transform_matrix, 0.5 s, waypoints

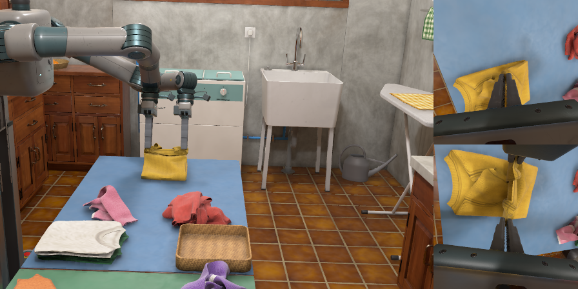R 513 -1 885, 0 -34 -94, 0 -94 34, 5. L 654 1 885, 0 -33 -94, 1 -94 33, 6. Base. Camera 765 -1866 1476, 1 95 -30, 100 0 3
right matrix: 1.000 0.003 -0.002 0.513 0.002 -0.942 -0.335 -0.001 -0.003 0.335 -0.942 0.885; gripper: 0.005
left matrix: 1.000 0.006 0.001 0.654 0.006 -0.943 -0.332 0.001 -0.001 0.332 -0.943 0.885; gripper: 0.006
base: 0.000 0.000 0.000

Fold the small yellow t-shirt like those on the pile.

right matrix: 1.000 -0.002 0.006 0.511 0.001 -0.901 -0.434 0.056 0.006 0.434 -0.901 0.843; gripper: 0.000
left matrix: 1.000 0.004 0.006 0.651 0.006 -0.900 -0.436 0.058 0.003 0.436 -0.900 0.842; gripper: 0.000
